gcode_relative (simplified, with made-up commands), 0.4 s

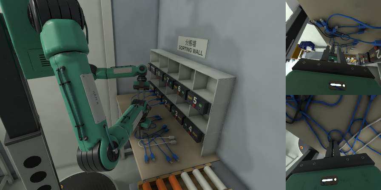R 396 -179 17, 9 7 -99, 54 -84 -1, 3. L 521 11 142, -38 -50 -78, 80 -60 -1, 26. Base. Camera 0 -775 605, 51 75 -42, 83 -56 1

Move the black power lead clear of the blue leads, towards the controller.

T1 G91 G1 X0.0 Y0.0 Z0.0 A0.0 B0.0 C0.0 S26.4
